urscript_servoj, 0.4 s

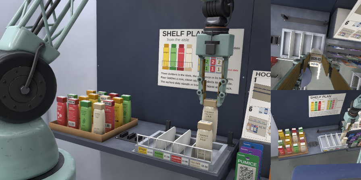R joints 20 29 109 0 42 -19, 692 -236 242, 0 0 -100, 0 -100 0, 49. Torso joints 160. Base. Camera -308 -500 453, 84 51 -18, 52 -86 2
servoj([0.3417, 0.5125, 1.9052, -0.0037, 0.7248, -0.3381])
rq_move(185)
set_torso([0.160])
set_base([0.000, 0.000, 0.0000])

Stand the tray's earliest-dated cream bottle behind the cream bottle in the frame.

servoj([0.3460, 0.5766, 1.9651, -0.0036, 0.6002, -0.3420])
rq_move(192)
